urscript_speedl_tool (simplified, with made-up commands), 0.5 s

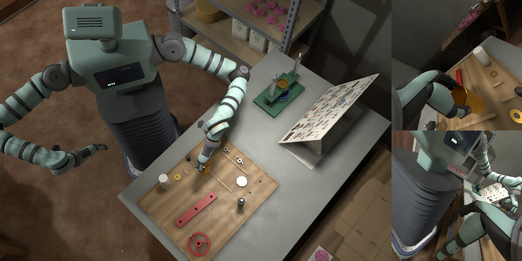R -503 1270 545, -8 96 26, 86 -7 51, 81, tips 13 -10 103, 18 89 104, 3 90 105. L -40 1288 498, 0 100 0, 48 0 88, 41, tips 13 -12 105, 18 -66 105, 3 -65 105. Base. Camera 1447, -5 89 45, 100 6 0

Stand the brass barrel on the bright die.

right: speedl(in_tool([0.000, 0.001, 0.000, 0.00, 0.00, 0.00]), a=5)
right: rq_move(0)
right: set_thumb([0.000, 0.000, 0.000])
right: set_index([0.000, 0.000, 0.000])
right: set_middle([0.000, 0.000, 0.000])
left: speedl(in_tool([-0.074, 0.177, -0.104, 0.00, -0.01, -0.16]), a=5)
left: rq_move(172)
left: set_thumb([0.000, 0.000, 0.000])
left: set_index([0.000, 0.000, 0.000])
left: set_middle([0.000, 0.000, 0.000])
set_base([0.000, 0.000, 0.000])
